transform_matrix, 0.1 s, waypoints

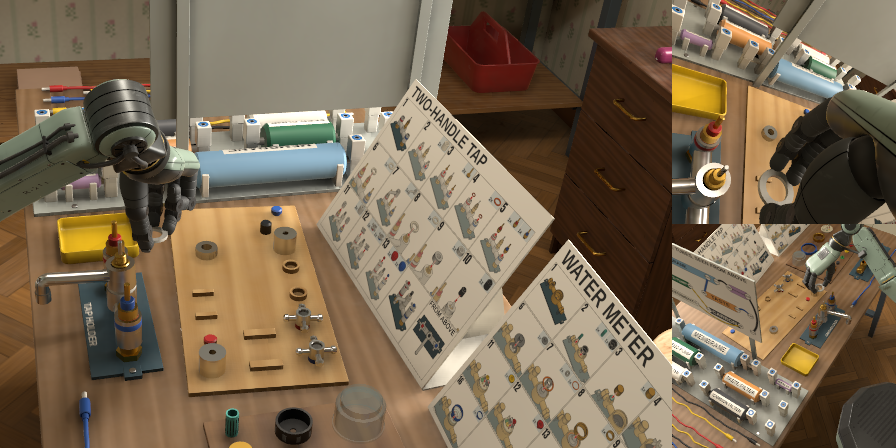R 504 119 182, 1 0 -100, 30 95 0, 31, tips 19 31 148, 31 82 150, 8 80 150, -13 50 69. Base. Camera 620 -978 929, 10 83 -55, 99 -6 9
matrix: -0.954 0.299 0.012 0.504 0.299 0.954 0.000 0.119 -0.012 0.003 -1.000 0.182; gripper: 0.031; thumb: 0.019 0.031 0.148; index: 0.031 0.082 0.150; middle: 0.008 0.080 0.150; ring: -0.013 0.050 0.069
base: 0.000 0.000 0.000

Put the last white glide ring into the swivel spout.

matrix: -0.937 0.350 0.005 0.465 0.350 0.937 0.002 0.141 -0.004 0.003 -1.000 0.162; gripper: 0.016; thumb: 0.020 0.037 0.147; index: 0.031 0.080 0.149; middle: 0.008 0.076 0.149; ring: -0.013 0.050 0.070
base: -0.001 0.000 0.000
